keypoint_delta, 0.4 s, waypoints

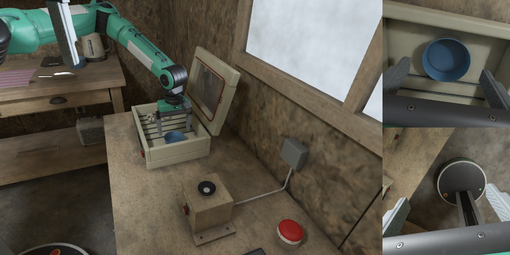R -187 95 253, 0 100 0, -42 0 -91, 110. L -55 495 715, -1 100 0, -94 -1 -35, 100. Camera 610, 1 56 83, 100 -2 0

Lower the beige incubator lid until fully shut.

R500500500500500500500500500 L499466500540502514466499486
